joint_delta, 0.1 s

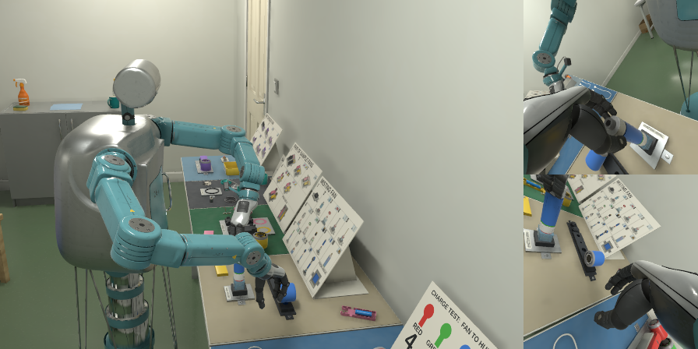R joints 73 68 -87 100 89 -38 -17, 481 -301 133, 0 0 -100, 71 70 0, 44, tips 15 17 124, 23 76 125, 6 76 125. L joints 87 16 -95 94 98 -50 -29, 387 -68 183, 0 1 -100, 20 98 1, 40, tips 15 -19 124, 24 -75 125, 6 -74 125. Torso joints 362. Base. Camera 440 -1494 920, 1 94 -34, 100 0 2

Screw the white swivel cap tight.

R500500500499499500500501t500500500i500501500m500499500 L529525456594300566860501t500500500i500500500m500500500
